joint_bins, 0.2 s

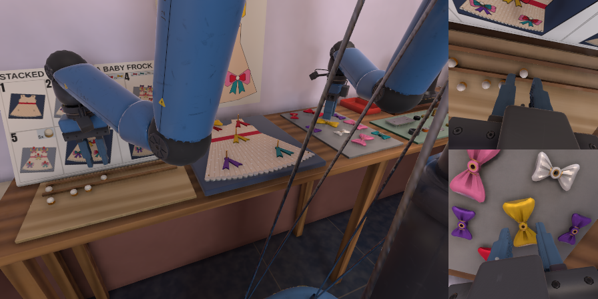R joints 22 10 95 0 -104 126, 463 -373 40, 0 0 -100, -52 85 0, 36. L joints 32 9 99 0 -108 -34, 423 431 61, 0 -1 -100, -4 -100 1, 24. Torso joints 747. Base. Camera -182 334 389, 80 -33 -50, -39 -92 -1

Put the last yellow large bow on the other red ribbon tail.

128 127 118 128 139 128 98 128 128 128 128 128 128 64 128 128 128 128
